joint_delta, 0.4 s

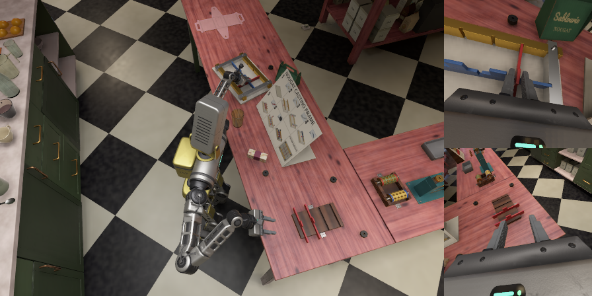R joints 65 83 -38 138 -111 67 45, 434 -267 1216, 83 18 -53, 21 -98 0, 46. L joints -33 36 89 81 -119 65 -29, 106 797 998, 55 56 -61, 72 -70 0, 15. Torso joints 472. Base. Camera 333 -632 2547, -15 47 -87, 97 25 -3

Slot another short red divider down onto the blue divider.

L461535543542516562549500
